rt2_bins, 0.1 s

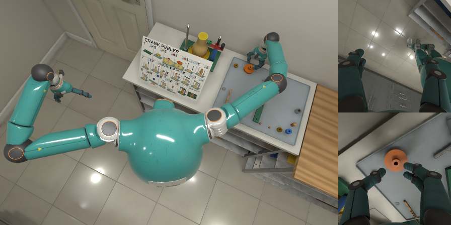R 460 -608 77, 0 1 -100, -82 -57 -1, 38, tips 0 -28 146, 12 27 146, -12 27 147. L 232 430 277, 0 0 -100, 0 -100 0, 126, tips 0 75 145, 12 -74 147, -12 -74 147. Base. Camera -157 -10 1131, 30 -3 -95, -9 -100 0

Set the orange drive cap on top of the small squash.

0 128 127 120 128 128 128 177 128 128 128 128 128 128 128 128 128 128 128 128 128 128 128 0 128 128 128 128 128 128 128 128 128 128 128 128
